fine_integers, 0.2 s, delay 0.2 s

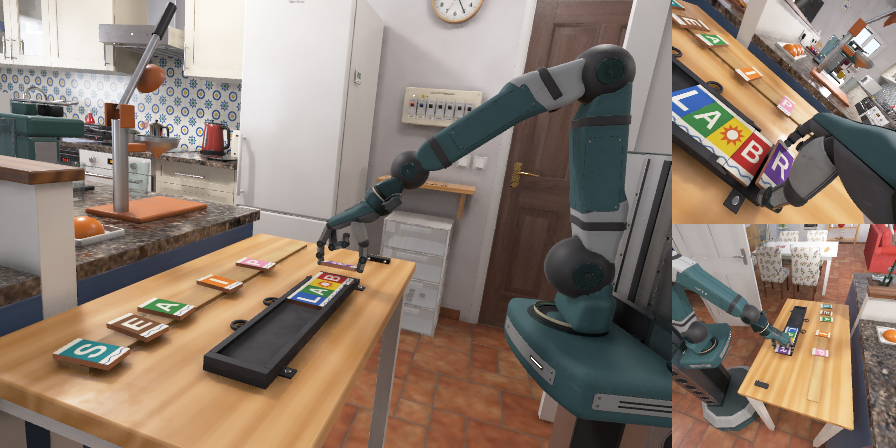R 502 -76 40, 2 6 -100, 96 -30 0, 48, tips 15 4 124, 15 89 126, 6 45 62. Camera 512 762 308, 1 -98 -22, -99 -3 10
50222,-7574,3990,-24954,-18404,-832,4790,1513,427,12429,1543,8938,12553,631,4496,6243

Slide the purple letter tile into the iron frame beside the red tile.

50270,-7548,2824,-24972,-18390,-822,3254,1613,1277,12429,1543,8138,12553,631,4498,6234
